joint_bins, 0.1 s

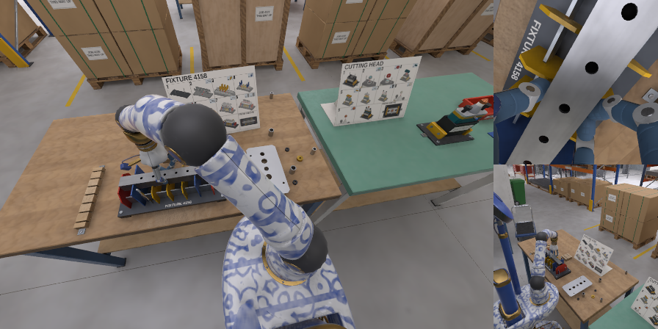R joints -51 39 -9 82 11 65 39, 409 379 120, -11 -1 -99, 99 0 -11, 29, tips 0 -34 147, 6 15 140, -6 15 140. Torso joints 522. Base. Camera 10 139 714, 54 -10 -83, -18 -98 0

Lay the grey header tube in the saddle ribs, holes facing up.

128 129 128 128 128 127 128 26 128 128 128 128 128 128 128 128 128 128 128 128 128
